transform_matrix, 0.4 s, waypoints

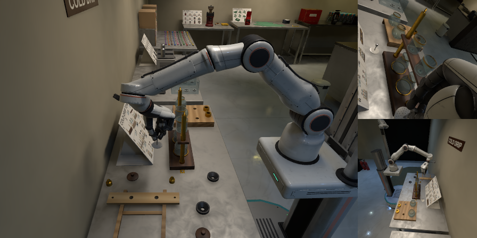R 651 -108 252, 1 0 -100, -65 -76 -1, 1, tips 22 55 176, 34 78 178, 8 75 177, -14 60 80, -31 59 72. Base. Camera 618 702 840, -7 -85 -53, -100 6 3
matrix: 0.756 -0.654 0.006 0.651 -0.655 -0.756 0.004 -0.108 0.002 -0.007 -1.000 0.252; gripper: 0.001; thumb: 0.022 0.055 0.176; index: 0.034 0.078 0.178; middle: 0.008 0.075 0.177; ring: -0.014 0.060 0.080; little: -0.031 0.059 0.072
base: 0.000 0.000 0.000

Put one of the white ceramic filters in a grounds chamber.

matrix: 0.810 -0.586 0.004 0.610 -0.586 -0.810 -0.002 -0.157 0.005 0.000 -1.000 0.309; gripper: 0.000; thumb: 0.023 0.063 0.174; index: 0.032 0.073 0.176; middle: 0.008 0.072 0.176; ring: -0.015 0.061 0.080; little: -0.030 0.059 0.073
